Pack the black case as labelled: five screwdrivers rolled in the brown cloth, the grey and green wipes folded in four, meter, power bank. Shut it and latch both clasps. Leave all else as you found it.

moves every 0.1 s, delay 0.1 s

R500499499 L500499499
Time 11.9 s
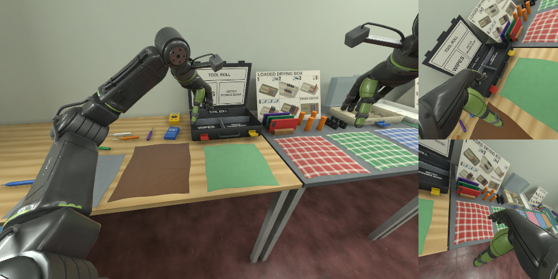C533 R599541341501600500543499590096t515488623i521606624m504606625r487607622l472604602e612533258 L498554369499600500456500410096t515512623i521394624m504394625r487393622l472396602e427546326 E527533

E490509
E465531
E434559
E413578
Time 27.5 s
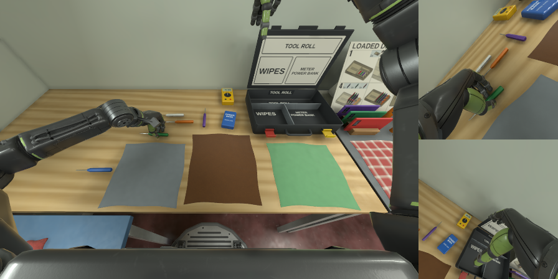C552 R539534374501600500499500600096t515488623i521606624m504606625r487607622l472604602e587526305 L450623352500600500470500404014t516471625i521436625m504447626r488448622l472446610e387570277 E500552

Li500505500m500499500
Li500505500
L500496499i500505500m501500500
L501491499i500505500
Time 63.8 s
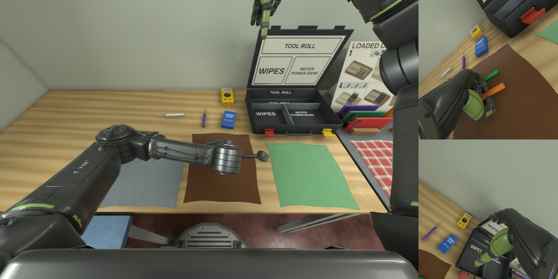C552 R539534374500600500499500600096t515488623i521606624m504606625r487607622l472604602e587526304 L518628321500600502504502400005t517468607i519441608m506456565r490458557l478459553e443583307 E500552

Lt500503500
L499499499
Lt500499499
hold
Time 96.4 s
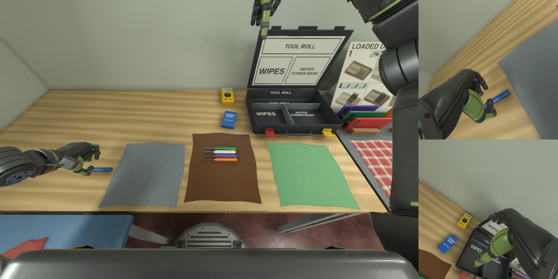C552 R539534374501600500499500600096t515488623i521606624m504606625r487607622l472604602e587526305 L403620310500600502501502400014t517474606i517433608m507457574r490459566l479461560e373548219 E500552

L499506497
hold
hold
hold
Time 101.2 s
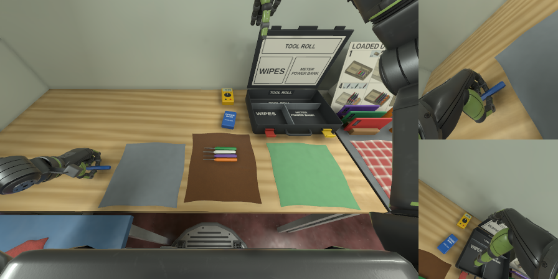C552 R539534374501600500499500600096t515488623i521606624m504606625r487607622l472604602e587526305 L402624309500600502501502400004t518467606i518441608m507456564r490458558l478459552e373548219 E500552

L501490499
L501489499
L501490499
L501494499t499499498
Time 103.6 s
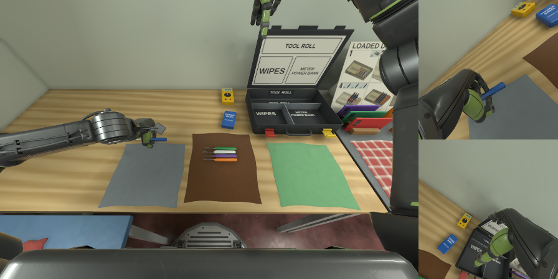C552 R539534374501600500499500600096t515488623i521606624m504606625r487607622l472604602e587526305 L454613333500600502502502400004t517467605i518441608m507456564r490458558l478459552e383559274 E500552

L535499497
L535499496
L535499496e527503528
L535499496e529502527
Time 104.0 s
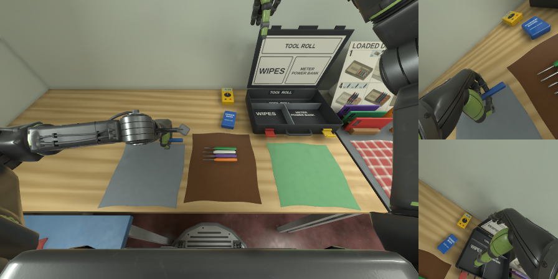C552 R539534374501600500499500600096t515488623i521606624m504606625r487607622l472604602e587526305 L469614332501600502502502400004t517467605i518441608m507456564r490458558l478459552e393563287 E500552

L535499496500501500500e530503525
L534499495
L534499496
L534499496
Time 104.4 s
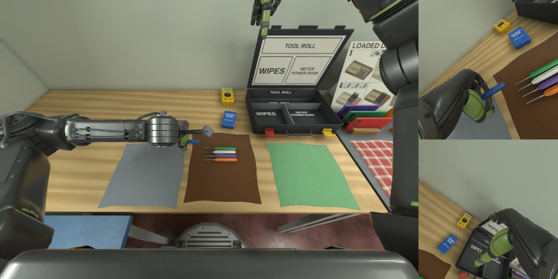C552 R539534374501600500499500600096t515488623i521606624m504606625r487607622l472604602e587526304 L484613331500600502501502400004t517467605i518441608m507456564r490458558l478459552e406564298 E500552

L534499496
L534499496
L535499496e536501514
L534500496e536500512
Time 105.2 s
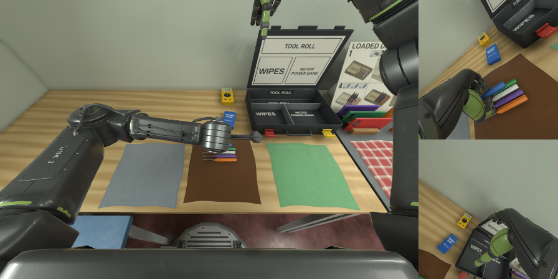C552 R539534373500600500499500600096t515488623i521606624m504606625r487607622l472604602e587526304 L514616328500600502500502400004t517467606i518441608m507456564r490458558l478459552e436568310 E500552

L509520496
L503517497
L500512498
L500505499
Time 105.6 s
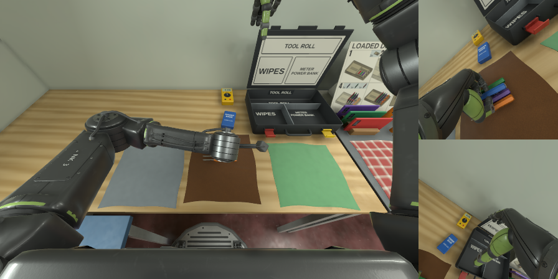C552 R539534373500600500499500600096t515488623i521606624m504606625r487607622l472604602e587526304 L518624327500600502500502400004t517467606i519442607m507456564r490458558l478459552e442573310 E500552

hold
hold
L499499499
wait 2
L498499499
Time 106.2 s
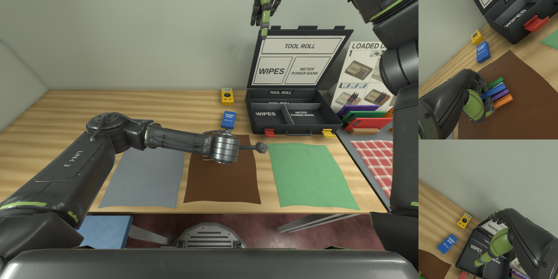C552 R539534373500600500499500600096t515488623i521606624m504606625r487607622l472604602e587526304 L518625327500600502500502400004t517467606i519442607m507456564r490458558l478459552e442574310 E500552

hold
L498499499
hold
hold
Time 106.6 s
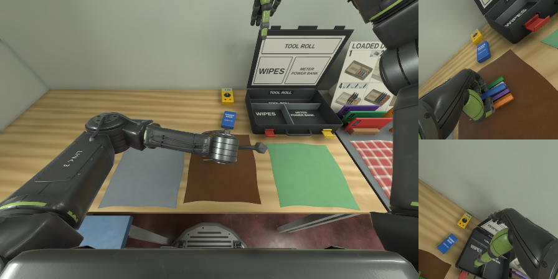C552 R539534373500600500499500600096t515488623i521606624m504606625r487607622l472604602e587526304 L518625327500600502500502400004t517467606i519442607m507456564r490458558l478459552e441574310 E500552

hold
L500499499500497500500
L500499499500495500500
Le504498501
hold
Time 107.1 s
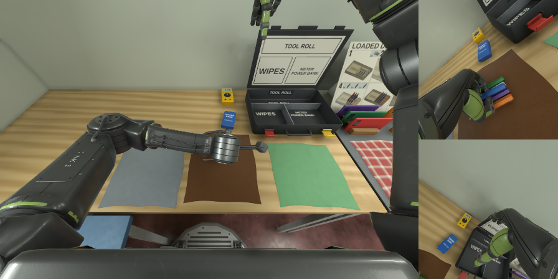C552 R539534373500600500499500600096t515488623i521606624m504606625r487607622l472604602e587526304 L518625327500600502504502400004t517467606i519442607m507456564r490458558l478459552e442575309 E500552

Lt500498498
hold
Lt500498499i500502499
Lt500499500i500501500
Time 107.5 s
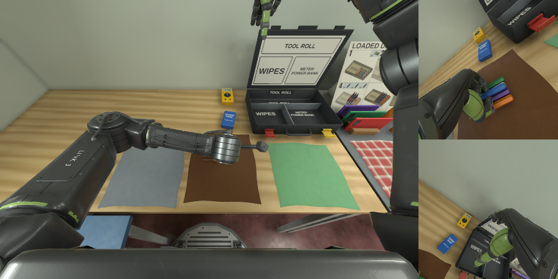C552 R539534373500600500499500600096t515488623i521606624m504606625r487607622l472604602e587526304 L518625327500600502504502400003t517467606i519442607m507456564r490458558l478459552e443574310 E500552

L499499499t500501500i500499500
Lt500504501i500497500
Lt500506501i500495500
Lt500504500m500500501
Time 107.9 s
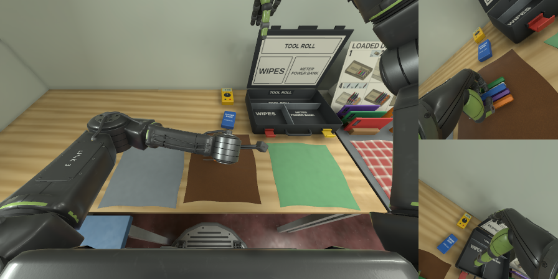C552 R539534373500600500499500600096t515488623i521606624m504606625r487607622l472604602e587526304 L518625327500600502504502400005t517468607i518440607m507456564r490458558l478459552e443574310 E500552

Li499496500m500501504r500500502l500501502
hold
Lm500501505r500500503
Lt501500500m500500505r500499503l500500502
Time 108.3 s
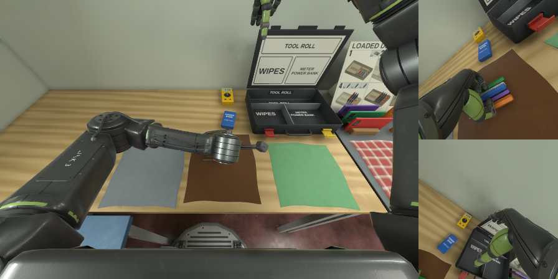C552 R539534373500600500499500600096t515488623i521606624m504606625r487607622l472604602e587526304 L518625327500600502504502400012t517472607i518435607m507456567r490458559l478460554e443574310 E500552

Lm499500505r500499503
Lr500500502
Lm500500502r500500502l500500502
hold
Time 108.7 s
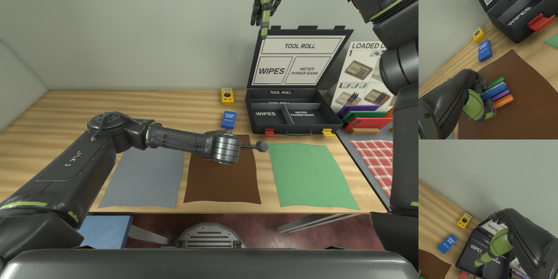C552 R539534374500600500499500600096t515488623i521606624m504606625r487607622l472604602e587526304 L518625327500600502504502400012t517472607i517434607m506457573r490458563l478460557e443574310 E500552

Lr500501501
L499498499m500500501r500501501l501500502
L499494499
L499488499r500501501
L498482500r500501501l500501501
L495478502500501500500t500503499i500497500
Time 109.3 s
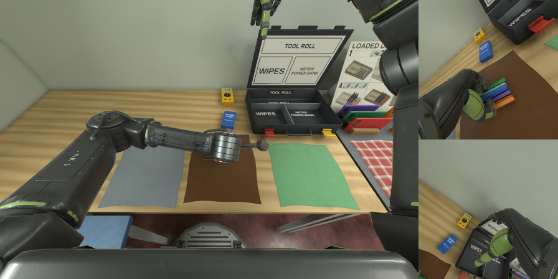C552 R539534373500600500499500600096t515488623i521606624m504606625r487607622l472604602e587526304 L518623327500600502504502400012t517472607i517434607m506457574r490459565l479460559e442573310 E500552

L489481507500506500500r500501501
L484486511501511500500t499505500i499494500
L480490514501514500500t499504500l501500500
L477492516500516500500t499506500i499494500e462487493
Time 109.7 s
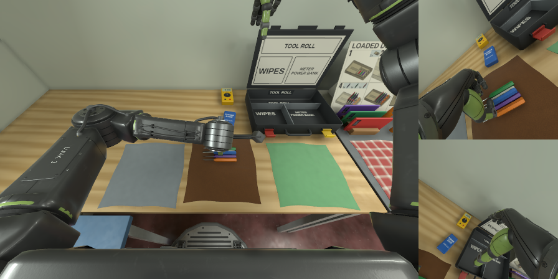C552 R539534374500600500499500600096t515488623i521606624m504606625r487607622l472604602e587526304 L514615330500600503496503400016t517475606i517431607m506457574r490460566l478461559e436568310 E500552

L476492517500516499500t499505500e461487490
L477492516501515499500t499504501i499495500
L479492515501513499500t499504501i499496500
L482493513501512500500t499504502i499496502
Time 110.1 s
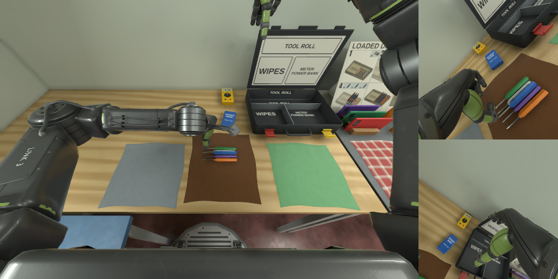C552 R539534373500600500499500600096t515488623i521606624m504606625r487607622l472604602e587526304 L504612337501600503472503404026t516482606i516425608m506457574r490460566l479461559e419563306 E500552

L486494510501509500500
L490496507500506500500t500502501i500499501
L495498503500503500500
hold
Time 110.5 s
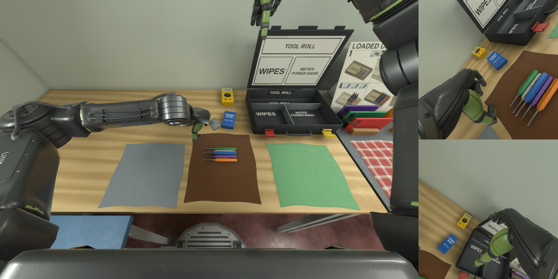C552 R539534373500600500499500600096t515488623i521606624m504606625r487607622l472604602e587526304 L497610342501600503459504409031t515485608i515421609m506457574r490460566l479461559e411561302 E500552

L500499499
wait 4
L501500499
hold
hold
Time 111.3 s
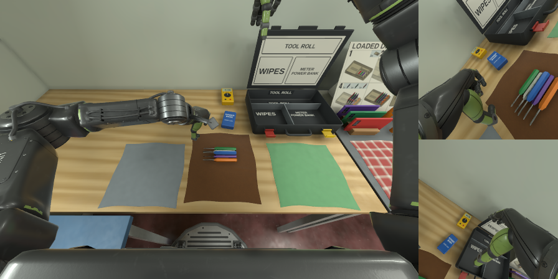C552 R539534373501600500499500600096t515488623i521606624m504606625r487607622l472604602e587526304 L497610343501600504458504409032t516486608i516421609m506457574r490460566l479461559e411561302 E500552

hold
Lt500500501i500499502m500500501
Lt501504507i500493509m499499511
Lt501513514i502483515m498486535
Lt500521514i504478513m499463547
Lt498521508i507483506m501442538
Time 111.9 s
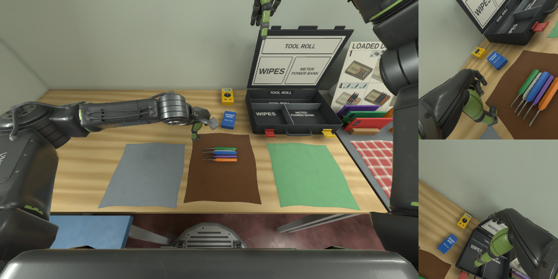C552 R539534373501600500499500600096t515488623i521606624m504606625r487607622l472604602e587526304 L497610343501600503458504409041t516490616i516412619m506456588r490460566l479461559e411561302 E500552

Lt501514501i506492500m502455517
Lt499506499i504497499m501472502
Lm500488499
Lt499501500i501497499
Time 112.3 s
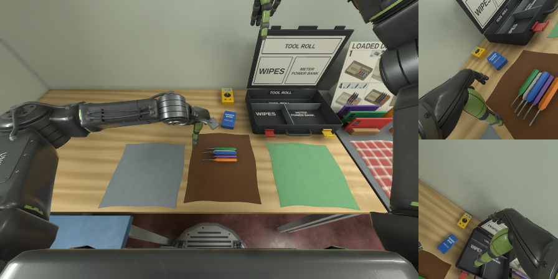C552 R539534373500600500499500600096t515488623i521606624m504606625r487607622l472604602e587526304 L497610343501600503458504409096t516511623i523397625m506401626r490460566l479461559e411561302 E500552

hold
Rr500498500
Ri501500500m501500500r500475500l501490505
Ri502500500m502500500r501445484l504460505
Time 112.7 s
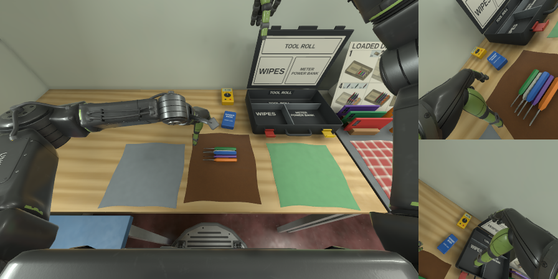C552 R539534373500600500499500600096t515488623i521606624m504606625r487605622l472604602e587526304 L497610343501600503458504409096t515512623i523396625m506394625r490460566l479461559e411561302 E500552

Rr502440459l507438484
Ri502500500r502461446l506447457
Rr501486461l503474456
Rl500497472
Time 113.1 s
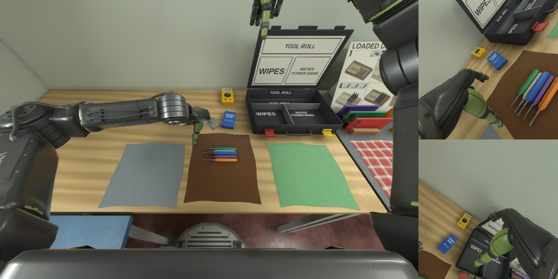C552 R539534373500600500499500600096t515488623i523605624m506606625r489540576l479538578e587526304 L497610343501600503458504409096t515512623i523396625m506394625r490460566l479461559e411561302 E500552

Rr501500495l500500492
R500503497500499500500t500501500i500497501l501501496 Lt500499500i500501500m500501500
R499518491500497500500t500508502i500493502m500496500r500501498l501500497 Lt500494502i500503501m500503501r500500499l500500499
R498532486501494500500t500504501i500494501m500495500r499500500l500501498 L500500500t500496501m500505500r500499500l500500501
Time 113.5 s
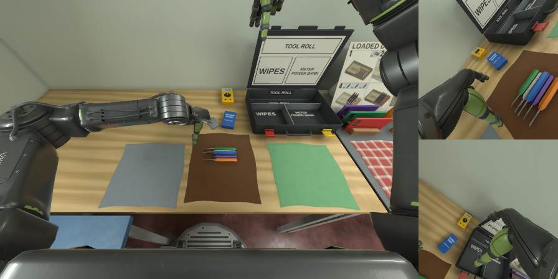C552 R539536373501600500498500600096t515488623i524604625m506606625r490540566l479539561e588526304 L497610343501600503458504409096t515511623i523398626m506394625r490460566l479461559e411561302 E500552

R499539484501493500500t500505501m500495500r500500501l500500499 L501501501t500494502i500499500m500502500l500499500
R499539484500493500500t500505500i500497499m500495500r500500501 L501502501t500493502i501500500m500501500r500499498l500499498
R498539484500493500500t500505500i500497500m500495500 L500502500t500498500i500502500m500504500r500501500l501500500
R498538484500493501500t500504500i500496500m500495500 L499501500t500498500r500501501l500501501
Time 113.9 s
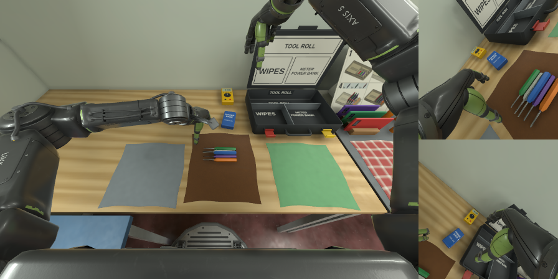C552 R538553366501600502487498599087t515496625i524597625m506600625r490540566l479539559e597537303 L497611343501600503458504409090t515504625i524399626m506398626r490459565l479460558e411562302 E500552

R498538483500493501500t500504500i500495500m500495500 L499501501t500500499i500502500
R498539483500493500500t500505500m501495500 L500501501t499498499i500503499m500504500
R498539484501493500500i500496500m501495500 L500501500m500505499
R498539484501493500500t500505500i500495500m500490500 L500501500t500497500i500504500m500505500
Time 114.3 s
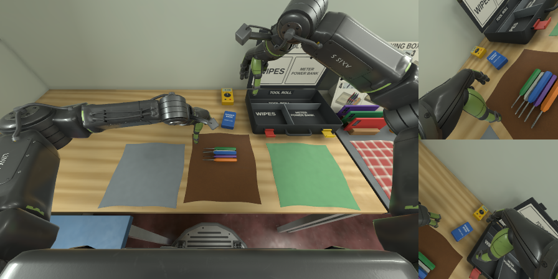C552 R537571359500600502477498597076t515502624i524592625m506593625r490540566l479539559e605547300 L497612344501600503458504409083t515502625i524404626m506403625r490460566l478461560e411562302 E500552

R498539484500493500500t500505500i500495500m500495500 L500501501t500495500i500504500m500505500
R498539484500493500500t500511500i500490500m500490500 L500502501t500495500i500505500m500505500
R498539485500492501500t500508500i500496500m500497500r500500499 L500502501t500496500m500505500
R498539486500493501500t501519499i499491500m500491499r500500497l501500498 L500502500t500496500i500510500m500505500
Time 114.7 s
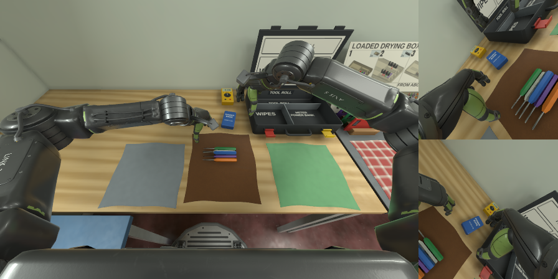C552 R536588353499600503466497594059t515510625i524584626m506584625r490540566l479539559e611556295 L497613345501600503458504409072t515497625i523409626m506410625r490460566l478461560e411563302 E500552

R498539488501495500500t500503500i500495500m500495500r500500499l501500500 L500504501t500496500i500505500m500505500
R498539489501497500500t500503500i500495500m500495500r500500501l500500501 L499507501t500489500i500510500m500510500
R498538491500498500500t499501500m500499500l500500501 L499509501t500490500i500504500m501505500
R498534493500498500500t500510498i500495499m500496499r500500499l500500499 L499509501t500489500i500505500m501505500
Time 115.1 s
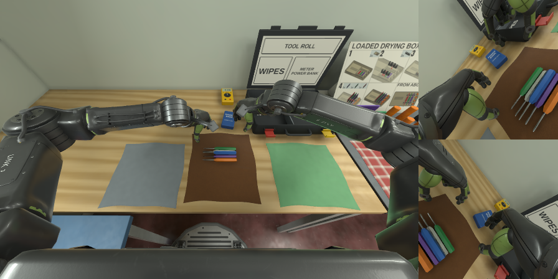C552 R535606348499600503459496591045t515517624i523578626m506578625r490540566l479539559e615565291 L497616345501600503458504409057t515490625i523418626m506418625r490460566l478461560e412564302 E500552

R498528495t500502500i500497500m500496500r500501500l501500500 L500508501t500497500i500505500m500505500
R499522496t500507499i500495499m500495499r500500499l500500499 L500506500t500497500
R499516497500499500500t500497501i500501501m500501501r500500501l500500501 L500504499t500497500i500505500m500505500
R499510497t500506499i500497500m500498500r500500499l500500499 L499502499t500500499i500501500m500501500
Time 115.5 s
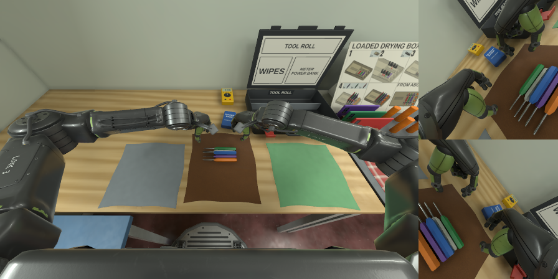C552 R535618346498600503458497591034t515524624i523573625m506573624r490540565l479539559e615571288 L497619346501600503458504409044t515483625i523423626m506424625r490460566l478461560e412566302 E500552

R499504498t500496501i500500501m500500501r500500501l500500501 Lt500496499i500503499m500502499r500500499l501500499
Lt500501500i500501500m500501500l501500500
Ri500501500 L500499499t500496500i500503500m500502500l500500499
Lt500494500i500503500m500503500r500500497l500500497
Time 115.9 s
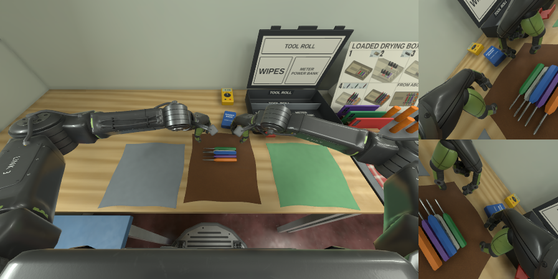C552 R535620346498600503457496590036t515522625i523573626m506573625r490540566l478539560e615572288 L497620346501600503458504409040t515481624i523426625m506426625r490460566l479461560e412567302 E500552

Lt500493499i500503499m500503499l501500497
Lt500501500i500499500m500499500r500500501l500500501
Lm500498501r500500502l500500502
R499498499 Lm500498501
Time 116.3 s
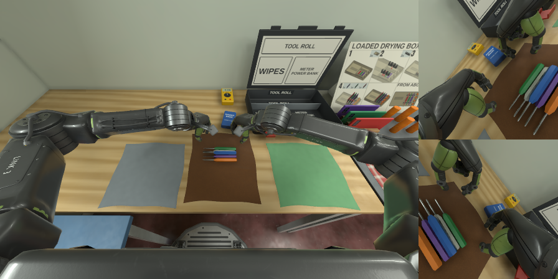C552 R535620346498600503457496590038t515521625i523573626m506573625r490540566l478539560e615572288 L497620346501600503458504409034t515477624i523428625m506428625r490460565l479461558e412567302 E500552

hold
hold
L500500499
R500504499 L500504500
R500508499 L499508500e500501500
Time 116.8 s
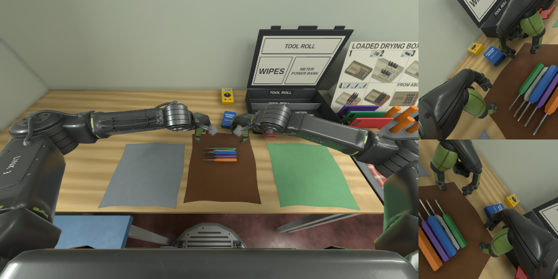C552 R534620346498600503457496590038t515521625i523573626m506573625r490540566l478539560e615572288 L497620346501600503458504409038t515479624i523427625m506426625r490460566l478461559e412567302 E500552

R500509499 L499508500
R500506499 L499505500
L500503499
L500501500
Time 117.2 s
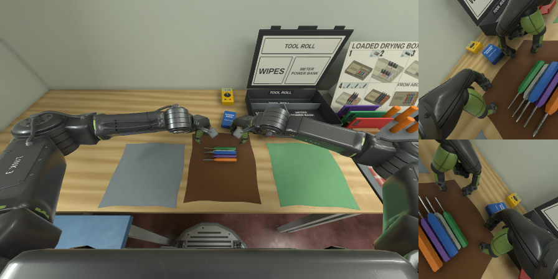C552 R535623346498600503457496590038t515520625i523573626m506573625r490540566l478539560e615574288 L497624346501600503458504409038t515479624i523427625m506426625r490460566l478461559e412568302 E500552

R500504499
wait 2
R500502499 Lt500500501
R500501498t500502500i500499500m500499500 L500501499t500499500m500501500
R500500498t500506499i500497499m500497499r500500499l501500499 Lt500493499i500503499m500503499
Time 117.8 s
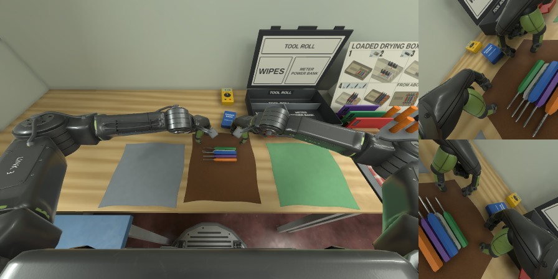C552 R535623346498600503457497590038t515520625i523573626m506573625r490540566l478539560e615574288 L497624347501600503458504409038t515480624i523427625m506426625r490460566l478461559e413568302 E500552

Rt501511498i500495499m500495499r500500497l501500497 Lt501486497i500507499m500507498r500499498l501499498
Rt500501500i500499500m500499500r500500499l501500500 Lt502480495i499510498m500509497r500500497
Rr500500501l500500501 Lt501485496r500500497l501499497
Rt499494501 Lt499510502i501496501m500496501r500500502l500500502
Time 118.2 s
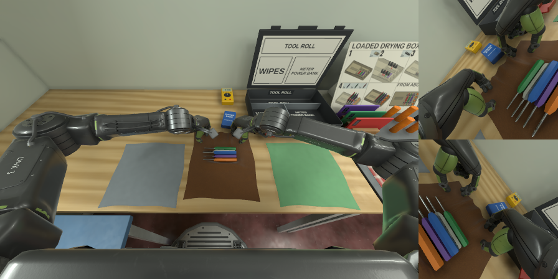C552 R535623346498600503457497590027t516527623i523570625m506570625r490540564l479539558e615574288 L497624346501600503458503409020t516468622i523433624m506433624r490460564l479460558e412568302 E500552

Rt500497501 L499499499t499512504i501495502m500496503
R500500499t500505499i500497499m500497499r500500499l500500499 Lt499512504r500500502l500500502
Rt501511498i500495499m500494499r500500497l501500497 Lt500507502r500500501l500500501
Rt501515497i499493499m500493498 Lt500506501
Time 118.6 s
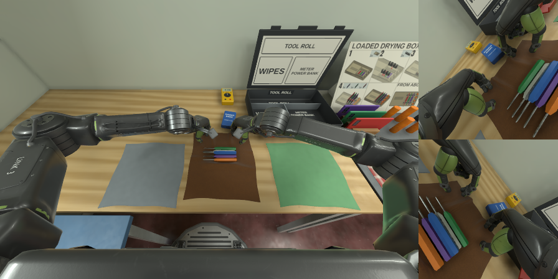C552 R535623346498600503457496590031t515525624i523571625m506571625r490540566l479539559e615574288 L497624347501600504458504409026t515471623i524431625m506431625r490460566l479460559e412568302 E500552

Rt501514496i499493499m500493498r500500497 Lt500502501m500501500
Rt501513496i499492499m500493498r500500497l501500497 Lt500503501i500502500m500502500
Rt499489503i501503501m500503502r500500502l500500502 Lt500499500m500502499
Rr500501503l500500502 Lt500502501m500501500
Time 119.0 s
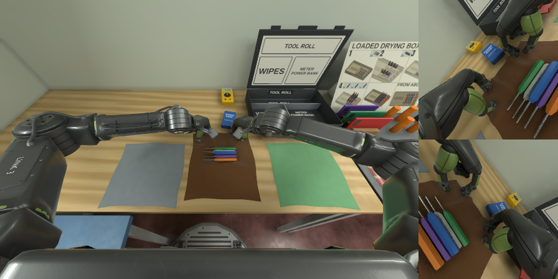C552 R535623346498600503457496590006t516541620i523562624m506562623r490540562l479539556e615574288 L497624347501600503458504409026t515472624i524431625m506432626r490460566l479461560e412568302 E500552

Rt499487504i501504501m500504502 Lt500501500m500501500
Rr500500502l500500502 Lt500496499i500503499m500503499r500500499l500500499
Rt500497500 Lt501489497i499506498m500507498r500500497l500500497
Rt500502500i500501500 Lt502481494i499510497m500510496
